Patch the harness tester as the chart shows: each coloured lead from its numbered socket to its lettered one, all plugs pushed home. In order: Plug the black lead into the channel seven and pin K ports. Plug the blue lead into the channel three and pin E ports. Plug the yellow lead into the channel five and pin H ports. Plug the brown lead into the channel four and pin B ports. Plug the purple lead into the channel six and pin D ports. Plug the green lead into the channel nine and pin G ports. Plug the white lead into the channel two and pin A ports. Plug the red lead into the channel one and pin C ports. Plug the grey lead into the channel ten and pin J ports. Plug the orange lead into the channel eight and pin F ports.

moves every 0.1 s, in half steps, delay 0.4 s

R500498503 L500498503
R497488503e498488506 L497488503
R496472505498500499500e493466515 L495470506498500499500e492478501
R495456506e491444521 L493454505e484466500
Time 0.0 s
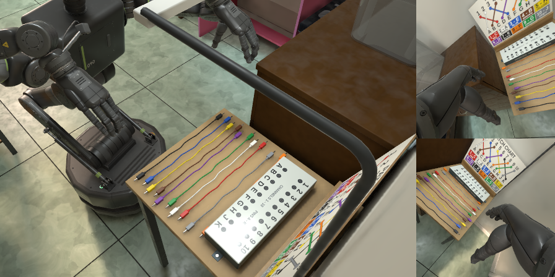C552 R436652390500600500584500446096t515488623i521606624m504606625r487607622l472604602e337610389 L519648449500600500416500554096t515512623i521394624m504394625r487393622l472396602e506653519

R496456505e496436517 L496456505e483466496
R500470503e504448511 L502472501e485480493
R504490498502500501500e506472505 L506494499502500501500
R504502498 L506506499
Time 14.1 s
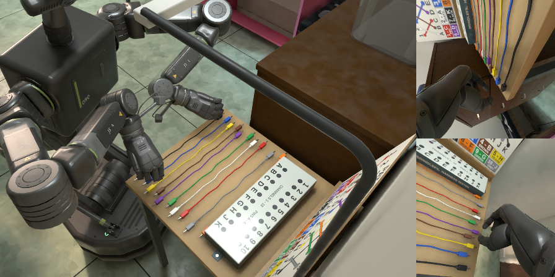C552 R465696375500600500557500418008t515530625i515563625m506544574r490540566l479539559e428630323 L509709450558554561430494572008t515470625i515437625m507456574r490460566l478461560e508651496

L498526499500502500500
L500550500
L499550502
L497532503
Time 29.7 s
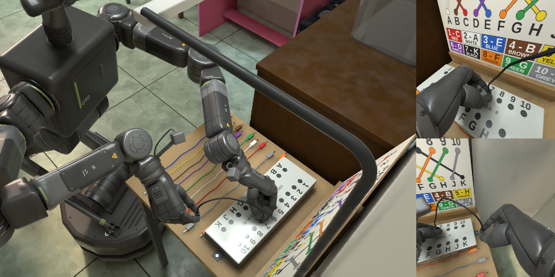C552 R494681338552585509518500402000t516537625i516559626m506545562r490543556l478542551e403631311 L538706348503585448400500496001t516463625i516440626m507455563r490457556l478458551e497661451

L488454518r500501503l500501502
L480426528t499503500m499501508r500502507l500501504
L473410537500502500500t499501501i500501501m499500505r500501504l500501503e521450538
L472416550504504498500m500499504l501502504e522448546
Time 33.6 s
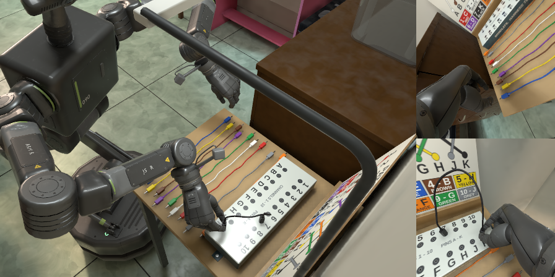C552 R511702341552585498496500400000t516536624i516559626m507545562r490543556l478542551e429638322 L517699446517597520423500564009t515470625i516437625m506456574r490459566l479461560e497642531

Rt500511497i502488496
Rt500513496i502486495
Rt501515495i503484494
R499504502t501522491i504477490m500500501
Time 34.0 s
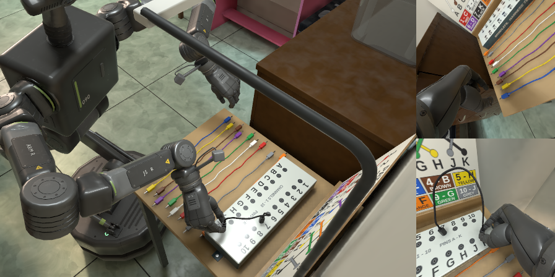C552 R511704341552585498496500400000t516537624i516559626m507545562r490543556l478542551e429639321 L517698446517597519423500564009t515470625i516437625m506456574r490459566l479461560e497642531

R499510502t502526489i505474488
R497514500i504474487
R496516499i503473487
R496518499t504525489e498520496
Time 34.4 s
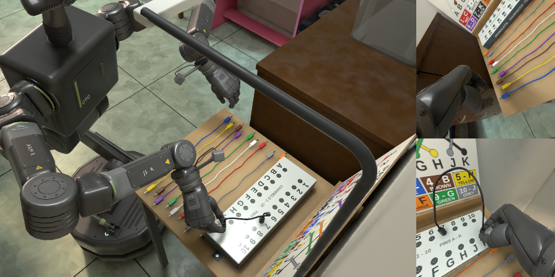C552 R511704341552585498496500400000t516537624i516558626m507545562r490543556l478542551e429639321 L517699446517597519423500564009t515470625i516437625m506456574r490459566l479461560e497642531

R497520497e499530494
R500520497e501528496
R503518500
R500516503
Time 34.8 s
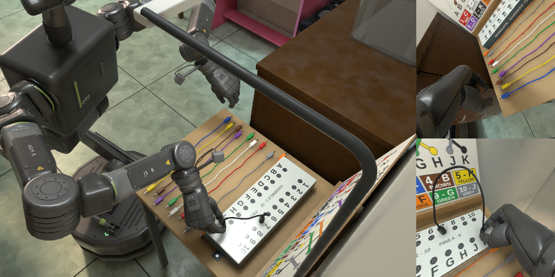C552 R511705341553585498496500400000t514537624i516558625m507545563r490543556l478542551e429640321 L517698446517597519423500564009t515470625i516437625m506456574r490459566l479461560e497642531

R499516504
R497514503
R496510502
R496504499
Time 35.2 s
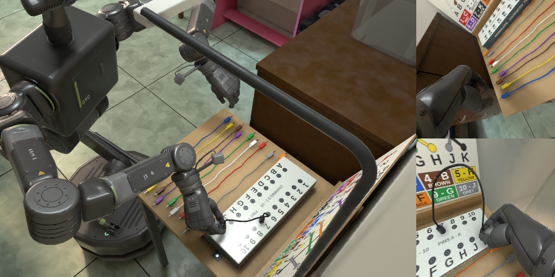C552 R511707341553585498496500400000t516537624i516558625m507545563r490543556l478542551e429643321 L517699446517597519423500564009t515470625i516437625m506456574r490459566l479461560e497642531

R497498500
R497494500
hold
Rt502522491i504477490m500500499
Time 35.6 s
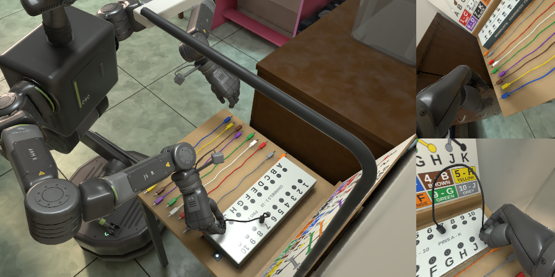C552 R511707341553585497496499400000t516538624i516558625m507545563r490543556l478542551e429644321 L517699446517597519423500564009t515470625i516437625m506456574r490459566l479461560e497642531

Rt502515495i503485494
Rt501511496i502488495
Rt501509498i500490497 L497498500501502498500
Rt500503499i500496499 L497502500505502497500
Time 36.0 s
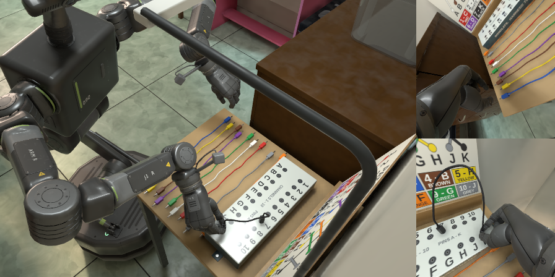C552 R511706341552585498496500400000t515537624i516558625m507545563r490543556l478542551e429643321 L518699446517597520423500564009t515470625i516437625m506456574r490459566l479461560e497642531

R497496500500502500500t501500500i501500500 L496506499512502492500
Rt500499500i501501500 L495512496519504487500
Rt500499500i500501500 L495516496525504482500e524490448
Rt500498500i500502500 L494518498528504479500
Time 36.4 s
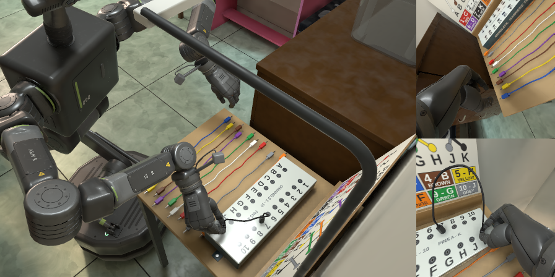C552 R511706341552585498496500400000t515537624i517559625m507545562r490543556l478542551e429643321 L517698446517597520424500564009t515470625i516437625m506456574r490459566l479461560e497642531

R497494500t500496499i500504499 L494518498528506479500
R492478506500498500500i500503499 L494518498528506479500
R484456513t500497500i499501500m500499505r500498503l500499503e488476496 L494520498529506477500
R472426521m500498507r500497504e484458497 L494520498529506477500
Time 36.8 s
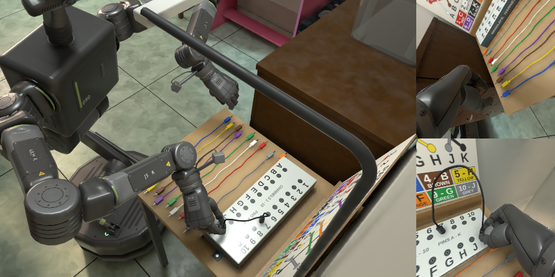C552 R511706341552585497495500400003t515535625i517561626m507545562r490543556l478542551e429643321 L517701446526592531425499566009t515470625i515437625m506456574r490459566l479461560e500641525

R464408528500498500500i499499500m500499509r500498506l501498506e480452496 L494518498528506479500
R458416533499494504500m500500505l501499503e480458496 L494520498528504479500
R454438537497488510500i499500500m500501504e481462498 L496520499528504479500
R446472544495482516500r500500502l500500502e490474502 L497514497522504482500
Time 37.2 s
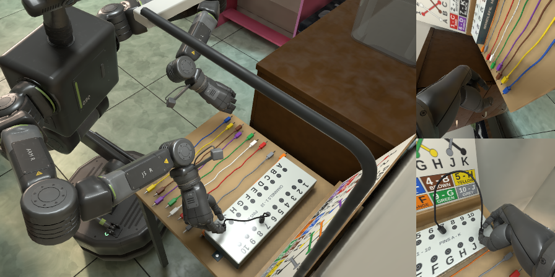C552 R509702342552585498496500400008t515531624i517564625m507544563r490542557l478542551e428641320 L517705446541579546427497569009t515470625i515437625m506456574r490459566l479461560e505641512

R441498550492476522500m500500502r500500502e493482499 L496508499516504487500
R439516553493472525500r500500502e500490503
R440516554494470526500m500500501r500500502l500500502 L499500502
R439518553493470528500
